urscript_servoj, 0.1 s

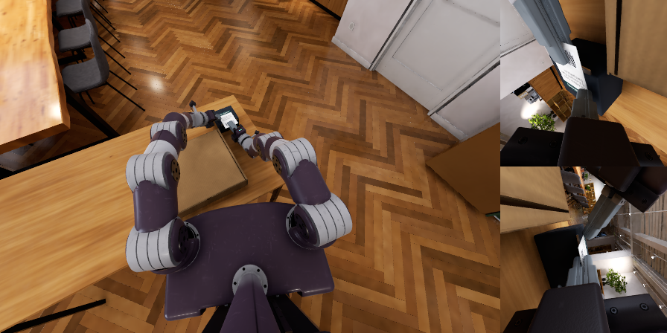R joints -13 79 41 36 -17 -64 -83, 664 6 76, 88 46 -6, 6 2 100, 4. L joints 0 70 30 35 -93 -32 -66, 705 67 95, 58 -53 -62, 9 79 -60, 0. Torso joints 783. Base. Camera 4 -8 839, 45 -7 -89, -14 -99 0
servoj([-0.2206, 1.3869, 0.7168, 0.6239, -0.2911, -1.1105, -1.4456]) # right
rq_move(243) # right
servoj([-0.0066, 1.2155, 0.5280, 0.6100, -1.6269, -0.5602, -1.1480]) # left
rq_move(255) # left
set_torso([0.783])
set_base([0.000, 0.000, 0.0000])

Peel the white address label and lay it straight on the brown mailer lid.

servoj([-0.2177, 1.3760, 0.7223, 0.6283, -0.2924, -1.1158, -1.4474]) # right
rq_move(255) # right
servoj([-0.0119, 1.2597, 0.4981, 0.5921, -1.6412, -0.5466, -1.1313]) # left
rq_move(241) # left
set_base([0.000, 0.000, -0.0002])
